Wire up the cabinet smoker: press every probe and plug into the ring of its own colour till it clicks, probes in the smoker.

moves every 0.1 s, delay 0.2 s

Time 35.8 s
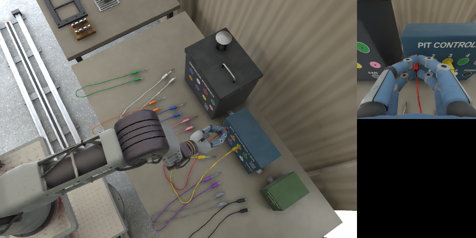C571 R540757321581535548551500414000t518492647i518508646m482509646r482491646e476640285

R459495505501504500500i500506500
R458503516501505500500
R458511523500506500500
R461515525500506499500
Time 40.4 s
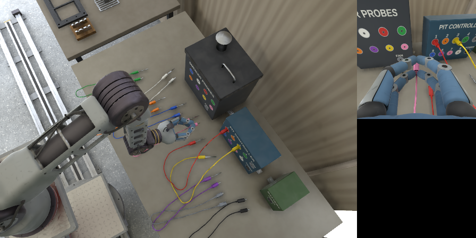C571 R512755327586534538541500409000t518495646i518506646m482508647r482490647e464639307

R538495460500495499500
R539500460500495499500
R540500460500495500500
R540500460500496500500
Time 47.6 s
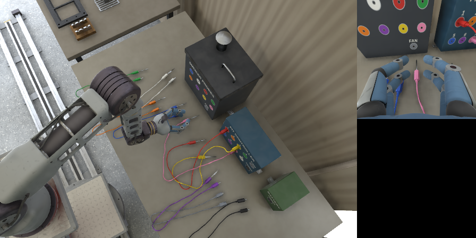C571 R504779345586534538541500409030t518477647i518523647m482523647r482477647e454663325

hold
R498504499t500502500i500498500m500498500r500502500
R496509498t500506500i500495500m500495500r500505500
R497511499m500495500r500505500
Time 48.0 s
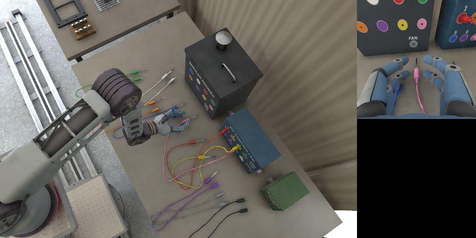C571 R503780344586534539541500409029t518477647i518522647m482523647r482478647e454663324

R500510500t500505500i500495500m500495500r500505500
R500509500t500504499i500495499m500495499r500505499
R500507500t500501500i500499500m500499500r500501500
R500504500i500499500m500499500r500501500
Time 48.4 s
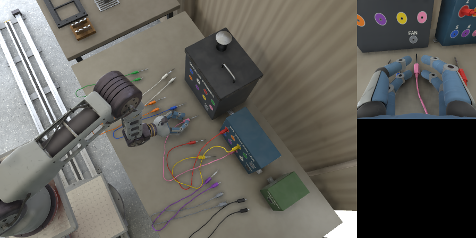C571 R503784344586534539541500409017t518484647i518517647m482517647r482484647e454668325

R500502500r500499500
hold
Rt500502500i500499500m500498500r500501500
Rt500505500i500495500m500495500r500504500
Rt500505500
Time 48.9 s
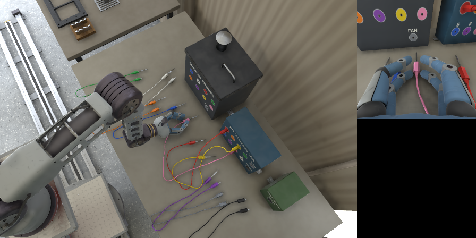C571 R503785344586534539541500409016t518484647i518516646m482516647r482484646e454669325

Rt500505500i500495500m500495500r500505500
Rt500505500i500495500m500494500r500505500
Rt500505500i500495500m500494500r500505500
Rt500505500i500495500m500494500r500505500
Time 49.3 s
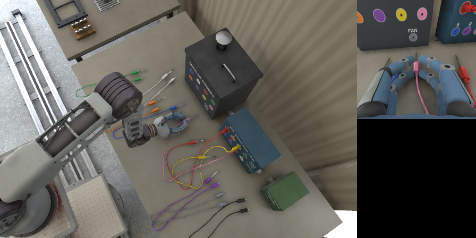C571 R503785344586534539541500409005t518490647i518511647m482512647r482488647e454669325

Ri500495500m500496499r500506500
Rt500503498i500496498m500494497r500505498
Rt500503498i500495497m500493496r500506497
Rt500508496i500489494m500486494r500512494
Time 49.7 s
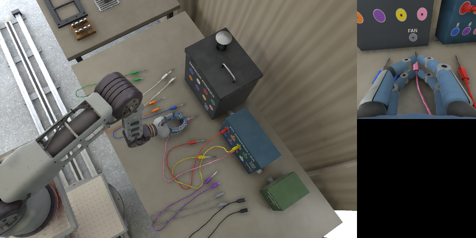C571 R503785344586534539541500409000t518494647i518507647m482510648r482491648e454669325

Rt500511496i500485494m500483493r500516493
Ri500486494m500483493
R500499500t500510496
R499492500t500510495
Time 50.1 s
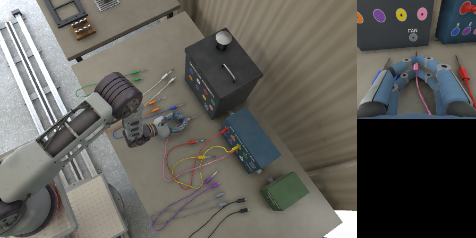C571 R503785344586534539541500409000t518495647i518506647m482508647r482491647e454669325

R498482499
R499470498500498500500
R502462497500496500500
R506457495500494500500
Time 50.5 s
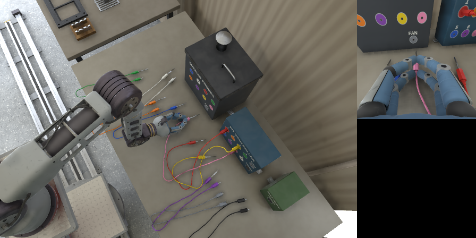C571 R502780344585534539541500409000t518496647i518506647m482508647r482491647e454662324

R510458493500493500500
R516464491500494500500
R521474490
R519492495
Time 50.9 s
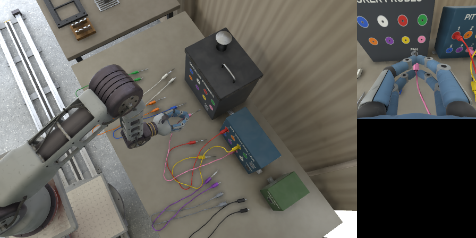C571 R505762342582535546549500413000t518496647i518506647m482508647r482491647e459644315

R513508501
R507510503500499499500
hold
R500500500500500500500
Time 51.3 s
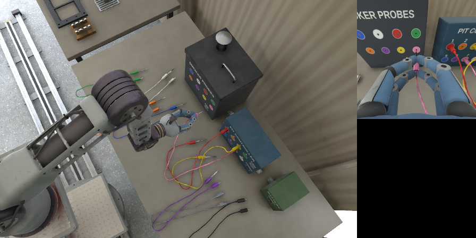C571 R512760340581535547551500414000t518496647i518506647m482508647r482491647e463644311

hold
hold
R503500501
R505499503500500501500
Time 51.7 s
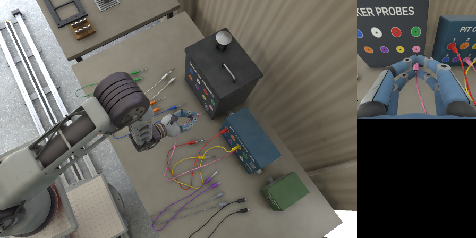C571 R512760340581534548551500414000t518496647i518506647m482508647r482491647e463644311

R505499503
R504500502
R504501502
R503500502
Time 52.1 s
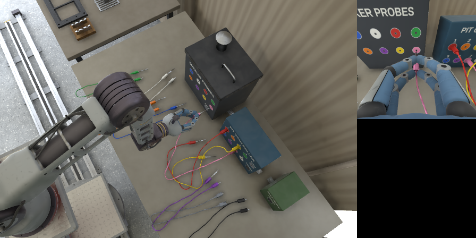C571 R514760341581535548551500414000t518496647i518506647m482508647r482491647e463643310

R503500502
R503500502
R502500501
hold
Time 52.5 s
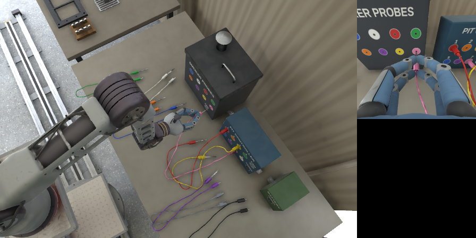C571 R515760342581535548551500414000t518496647i518506647m482508647r482491647e463643310

hold
hold
R506500504
R512500507
R515500508
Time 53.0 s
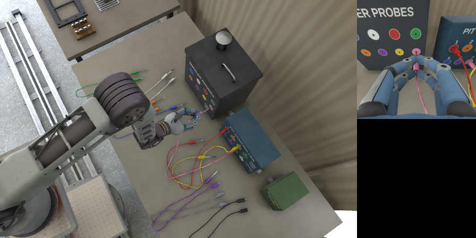C571 R516760342581535548551500414000t518496647i518506647m482508647r482491647e463643310

R514499508
R514499509
R515499509
R518498510
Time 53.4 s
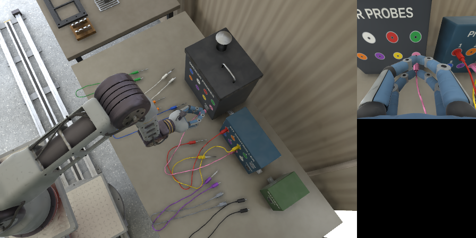C571 R521761345580536548551500414000t518496647i518506647m482508647r482490647e463644310

R522498513
R518500511
R514498508
R510499506
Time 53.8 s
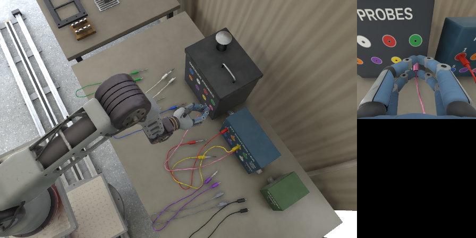C571 R526760348580536548551500414000t518496647i518506647m482508647r482490647e464644309

hold
hold
R504499502t500507496i500488494m500486494r500514494
R498499499t500497498i500499497m500498497r500503497
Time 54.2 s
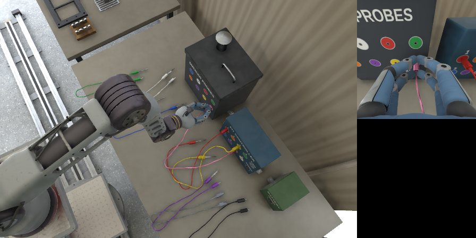C571 R527760349580537547551500414000t518496647i518506647m482508647r482490647e464644309

R491496495t500486500i500512500m500510500r500491500
R484492489500501499500t500483501i500517501m500515500r500487500
R477489479500504499500t500486501m500515501r500486501
R473490470500508500500m500509500r500492500
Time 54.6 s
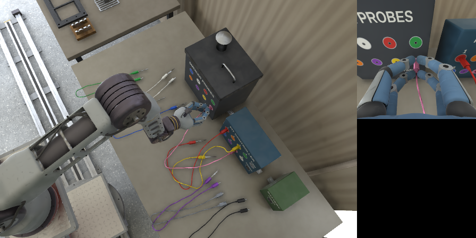C571 R523759346581535547550500414015t518484647i518514646m482515646r482485646e463642310

R475498461500512500500i500503500m500503500r500497500
R480508456500514499500
R485519455500515499500
R488525457500515499500
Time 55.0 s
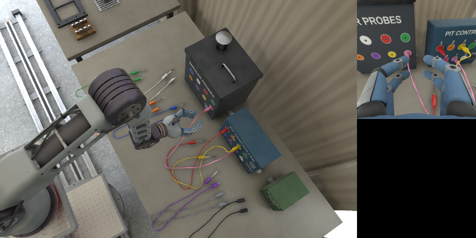C571 R513758330587535534537500407030t518477647i518523647m482523647r482477647e462641311

R494534468500513500500
R499540480500509500500
R503538491500505500500
R504529497
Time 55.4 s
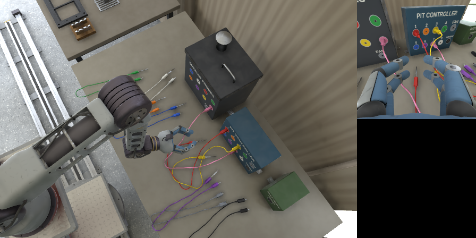C571 R510771316592535518520500402030t518477647i518523647m482523647r482477647e464656313

R502516500
hold
hold
hold
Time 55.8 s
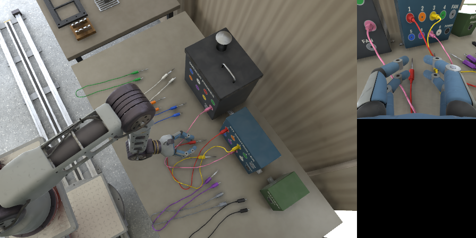C571 R511779315592535517518500402030t518477647i518523647m482523647r482477647e464664313

R496502507t500504500i500496500m500497500r500504500
R492505512500499499500t500505500i500494500m500495500r500505500
R494506509t500505500m500495500r500505500
R498505503t500504500i500496500m500495500r500505500
R500507500t500504499i500494498m500495499r500505499
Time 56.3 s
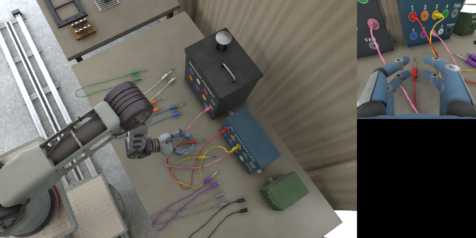C571 R509780318592534517519500402022t518481647i518519647m482520647r482480647e462666316

R500509500t500501500i500499500m500499500r500501500
R500509500m500499500r500501500
R500507500
Ri500501500
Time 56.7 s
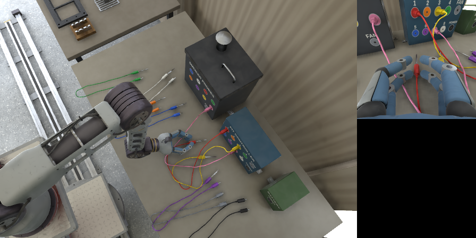C571 R509783318593534517519500402014t518484646i518515646m482516646r482484646e462669316

R500502500
R500501500t500502500i500498500m500499500r500501500
Rt500505500i500495500m500495500r500505500
hold
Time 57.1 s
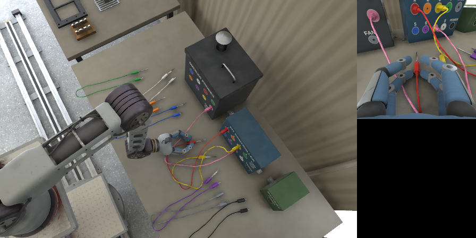C571 R509785318593534517519500402016t518484647i518516647m482516646r482485646e462670316

Rt500505500i500495500m500495500r500505500
Rt500505500i500495500m500495500r500506500
Rt500505500i500495500m500495500r500506500
Rt500505500i500495500m500495500r500506500
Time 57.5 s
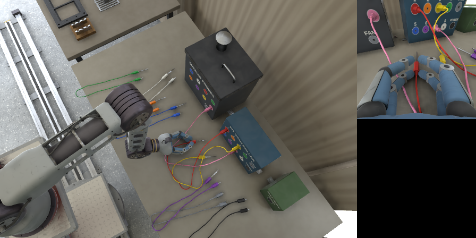C571 R509785319593534518519500402003t518491647i518510647m482510647r482488647e462670316

Rt500505500i500494500m500499500r500502499
Rt500505500i500494500
Rt500506499i500493499m500500499
Rt500505497i500492496m500492497r500509497
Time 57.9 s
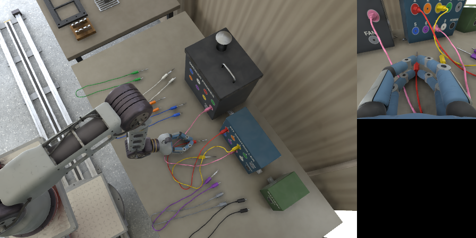C571 R509785318593534518519500402000t518494648i518507648m482509647r482489648e462670316

Rt500508495i500487493m500487495r500515495
Rt500511494i500483491m500483493r500519493
hold
R500499499
R499489499r500517492
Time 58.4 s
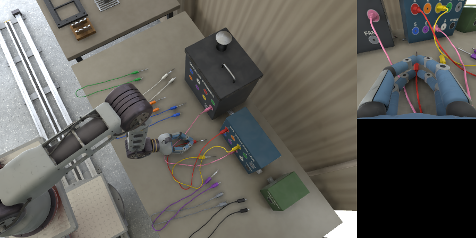C571 R509785319593534518519500402000t518495647i518506648m482509647r482491648e462670316

R498476499
R497463500500498500500m500483492
R498453500500495500500
R499448502500490500500
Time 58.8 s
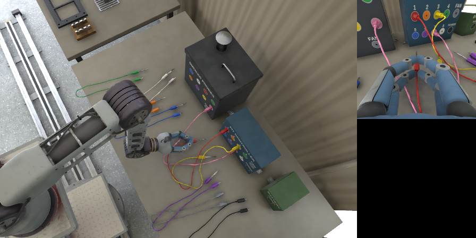C571 R508776318592534518520500402000t518495647i518506648m482509648r482491648e462661316

R499447508500487500500
R497453519500485500500
R494460531501484499500
R493469540501486499500
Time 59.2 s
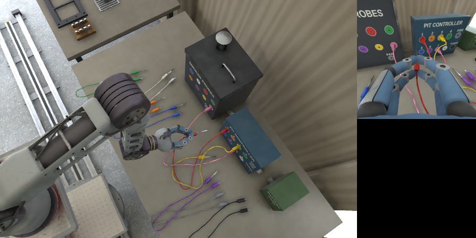C571 R507754323587534534536500407000t518495647i518506648m482509648r482491648e463638308

R492476546500488500500
R493483549500493500500
R495490546
R500502536
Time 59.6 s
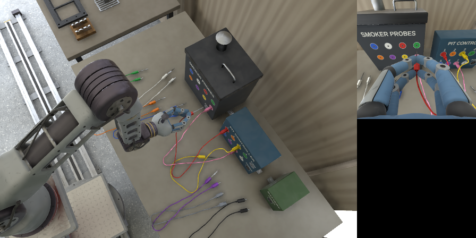C571 R504743342581534548551500414000t518495647i518506648m482509648r482491648e455627312

R505511522
R504510510
R501503503
hold
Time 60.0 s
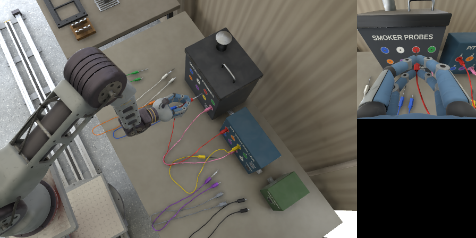C571 R505745353581533548551500414000t518495647i518506648m482509648r482491648e450630318

hold
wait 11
R502500502
R504500503
R505500503
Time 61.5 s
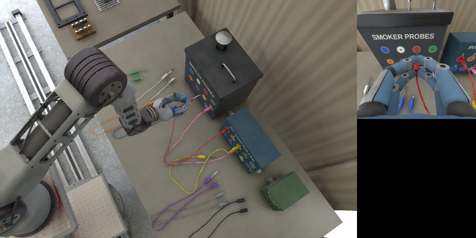C571 R505745353581533549551500414000t518495647i518506648m482509648r482491648e451630318

R504500502
R503500502
R503500502
R504499502
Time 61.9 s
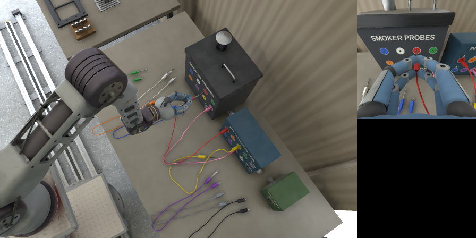C571 R507745354581533549551500414000t518495647i518506648m482509648r482491648e451630318

R504500502
hold
hold
hold
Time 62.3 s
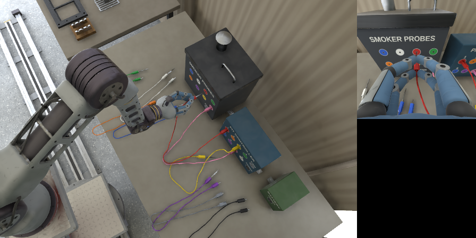C571 R508745355581533549551500414000t518495647i518506648m482509648r482491648e451630318

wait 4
R506499504
R512499508
R515500509
R514500508
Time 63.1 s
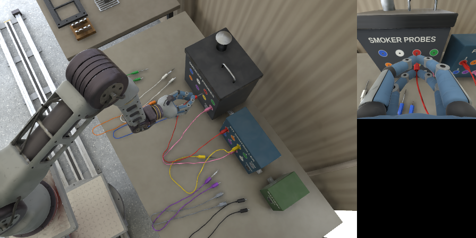C571 R511745356581533549551500414000t518495647i518506648m482509648r482491648e452630317

R514499508
R514499508500500500500
R515499509
R515499509
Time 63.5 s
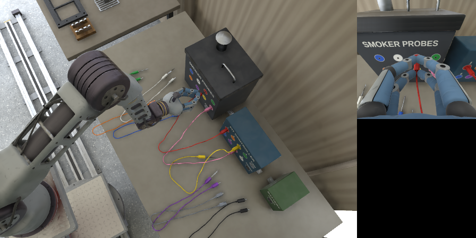C571 R516745359581534548551500414000t518495647i518506648m482509647r482491648e452631317

R513499508
R512499507
R510499506
hold
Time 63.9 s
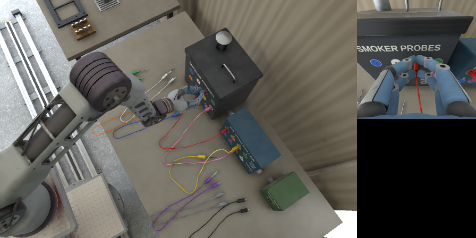C571 R519745361580535548551500414000t518495647i518506648m482509647r482491647e453631316

hold
R504499502t500508496i500487493m500486494r500514494
R498499499t500498498i500499496m500497497r500503497
R492496495t500486500i500512499m500510500r500491500
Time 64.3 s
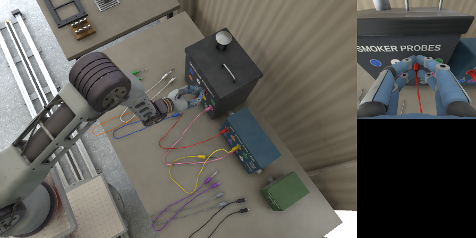C571 R519745361580535548551500414000t518495647i518506647m482509647r482491647e453631316

R484493491t500483500i500517500m500514500r500486500
R474489487500502500500m500515501r500485501
R466490485500503500500m500508500r500492500
R459500486500505500500
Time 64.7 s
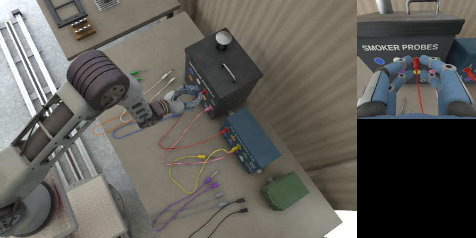C571 R513743358581534548550500414024t518479647i518520647m482520647r482480647e451627317

R457514489500507500500
R461527493500507500500
R470538495500508500500
R482546498500508500500
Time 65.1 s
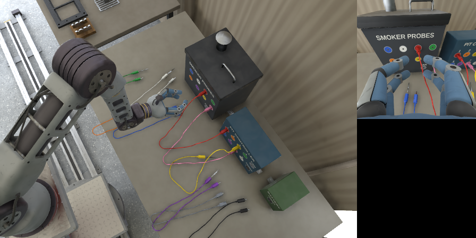C571 R495747353585534541543501410030t518477647i518523647m482523646r482477647e442631326

R492549500500507500500
R500548501500505500500
R502544502499503500500
R503536501
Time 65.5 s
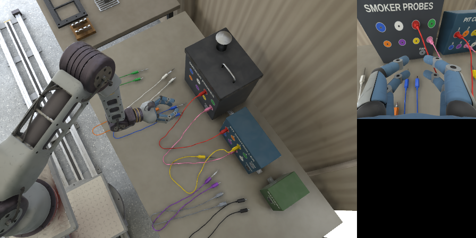C571 R491767352588534532534500406030t518477647i518523647m482523646r482477647e438651336

R503527501
R502515500
hold
hold
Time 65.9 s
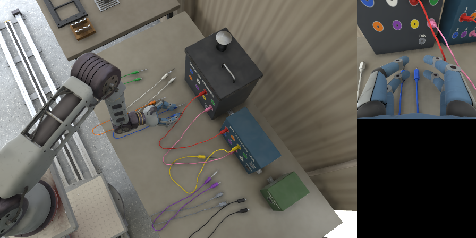C571 R492779352589534531533500406030t518477647i518523647m482523646r482477647e439663337

hold
R498504500t500504500i500496500m500497500r500503500
R496509499t500505500i500494500m500496500r500505500
R497511499501501500500t500505500m500496500r500505500
R499510500t500504500i500496500m500496500r500505500
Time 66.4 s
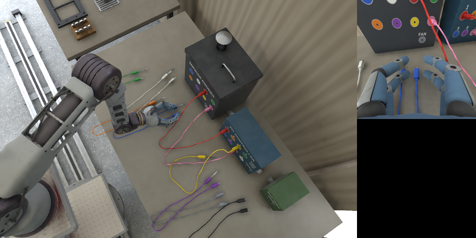C571 R491780352589534531533500406026t518479647i518521647m482522646r482478647e439665337

R500509500500500500500t500502499i500496499m500497499r500503499
R500507500t500506498i500491497m500492498r500508497
R500504500t500501500i500499500m500498500r500501500
Rt500501500i500497499m500498500r500503500
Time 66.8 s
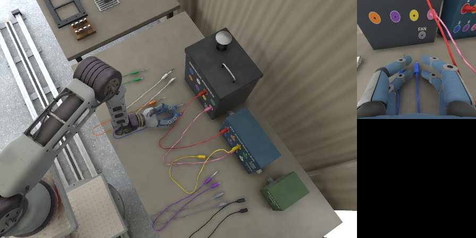C571 R491784352589534530532500405016t518484646i518516646m482517646r482484646e439669337

Rt500497501i500504501m500502501r500497501
Rt500500501i500500501m500501501r500499501
Rt500503501i500497501m500497501r500502501
Rr500503501
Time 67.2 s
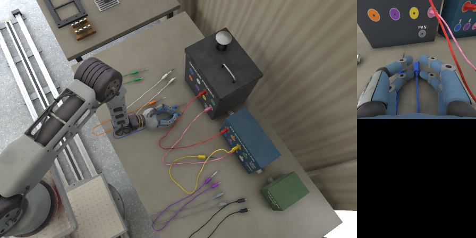C571 R491785352589534531532500405013t518485646i518514646m482515646r482486646e439669337

Rt500505500i500495500m500496500r500504500
Rt500506500i500495500m500495500r500505500
Rt500506500i500495500m500495500r500506500
Rt500505500i500495500m500495500
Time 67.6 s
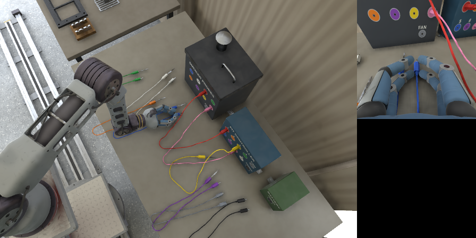C571 R491785352589534531532500405004t518490647i518510647m482512647r482488647e439669337

Rm500497500
Rt500504498i500495497m500494497r500506497
Ri500495497
Rt500505498i500493497m500492497r500508497
Rt500508496i500489495m500488495r500512495
Rt500511495i500485493m500484493r500516493
